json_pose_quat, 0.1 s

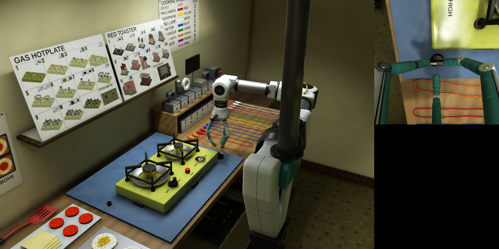R 422 -477 91, 0 0 -100, 86 -51 -1, 28, tips 0 -21 200, 18 10 199, -18 10 199. Base. Camera -215 832 914, 48 -76 -44, -85 -53 -1
{"arm": {"position": [0.422, -0.477, 0.091], "rotation": [0.002, -0.867, -0.497, 0.001], "gripper": 0.028, "thumb": [0.000, -0.021, 0.200], "index": [0.018, 0.010, 0.199], "middle": [-0.018, 0.010, 0.199]}, "base": [0.000, 0.000, 0.000]}

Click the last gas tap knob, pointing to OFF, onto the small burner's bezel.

{"arm": {"position": [0.421, -0.483, 0.069], "rotation": [0.000, -0.870, -0.494, -0.001], "middle": [-0.018, 0.010, 0.200]}}
